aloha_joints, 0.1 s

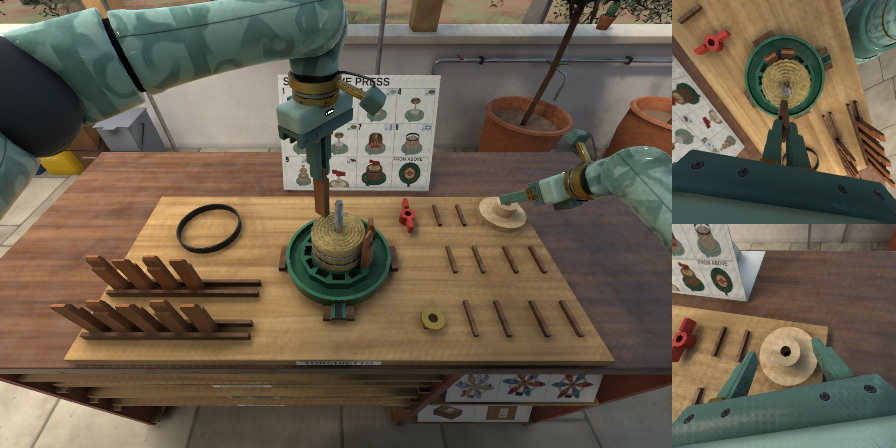R joints 45 50 -28 74 88 -70 -1, 624 -422 115, 60 24 -77, 38 -92 0, 75. L joints 106 10 -92 71 138 -114 -32, 526 27 260, -2 0 -100, -76 65 1, 8. Torso joints 358. Base. Head 0 48. Camera 138 0 553, 67 0 -74, 0 -100 0
[1.845, 0.168, -1.606, 1.237, 2.404, -1.992, -0.553, 0.07, 0.792, 0.873, -0.486, 1.294, 1.542, -1.228, -0.020, 0.68, 0.358, 0.000, 0.000, 0.000, -0.001, 0.837]

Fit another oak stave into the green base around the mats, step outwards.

[1.798, -0.050, -1.540, 0.934, 2.342, -2.038, -0.810, 0.00, 0.791, 0.873, -0.486, 1.295, 1.543, -1.228, -0.020, 0.68, 0.358, 0.000, 0.000, 0.000, 0.000, 0.837]
